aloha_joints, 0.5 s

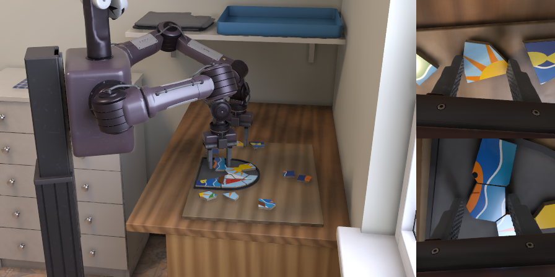R joints 101 -5 -113 83 -67 13 -93, 439 82 33, 0 0 -100, 100 2 0, 54. L joints 105 37 -126 81 -65 16 16, 555 264 30, 0 0 -100, 88 -47 0, 53. Torso joints 671. Base. Camera 11 -1620 883, 20 90 -39, 97 -22 0
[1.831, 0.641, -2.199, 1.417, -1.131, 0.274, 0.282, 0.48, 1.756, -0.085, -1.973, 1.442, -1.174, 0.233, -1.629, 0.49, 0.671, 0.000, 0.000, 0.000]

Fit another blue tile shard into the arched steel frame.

[1.867, 0.647, -2.186, 1.434, -1.167, 0.290, 0.274, 0.37, 1.770, -0.015, -1.908, 1.525, -1.237, 0.213, -1.411, 0.53, 0.671, 0.000, 0.000, 0.000]
